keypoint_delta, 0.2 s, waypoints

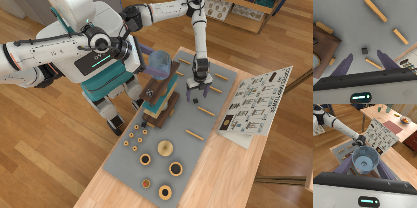R -4 520 398, 68 71 18, 26 0 -97, 83. L 206 904 439, 6 98 -20, 96 0 27, 96. Base. Camera 970, -4 91 40, 100 5 0

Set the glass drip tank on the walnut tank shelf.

R499521500503500491497500510 L500500500461500489538500511 B500500500
